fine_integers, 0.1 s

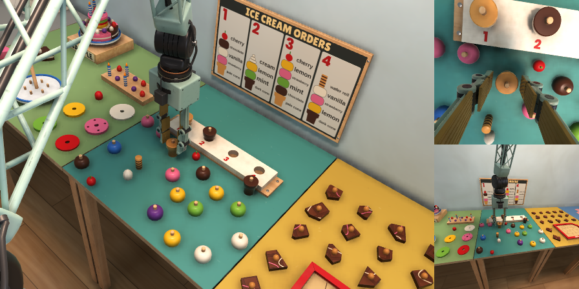R 715 344 57, 0 0 -100, 0 -100 0, 56. Camera 62 -288 883, 60 43 -67, 64 -76 9
71493,34439,5691,-31405,-33,10,5630

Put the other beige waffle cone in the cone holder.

71496,34453,5744,-31401,-32,7,3229
